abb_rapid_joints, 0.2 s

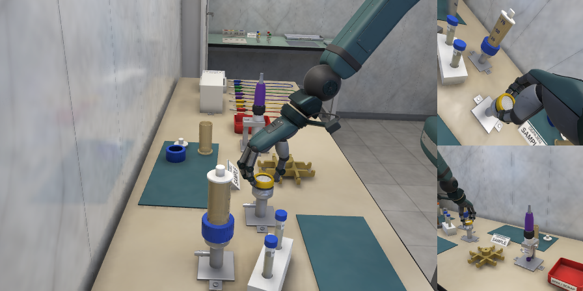R joints -19 26 117 -1 0, 562 192 107, 0 0 -100, 94 33 0, 40, tips 15 18 124, 21 73 125, 4 74 125. Torso joints 588. Base. Camera 591 935 514, 9 -91 -41, -99 -12 4
MoveAbsJ [-19.3,26.4,117.4,-0.7,0.1], vmax, fine, tool0;
g_MoveTo 39.9;
Set_thumb [14.8,18.3,124.2];
Set_index [21.1,72.6,125.4];
Set_middle [4.2,73.8,125.1];
Set_torso [588.1];
Set_base [0.0,0.0,0.0];

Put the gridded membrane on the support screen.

MoveAbsJ [-19.4,26.9,117.4,-1.3,0.1], vmax, fine, tool0;
g_MoveTo 24.9;
Set_thumb [16.0,30.7,122.3];
Set_index [20.7,64.8,124.0];
Set_middle [4.4,68.6,124.0];
Set_base [0.2,0.0,0.0];
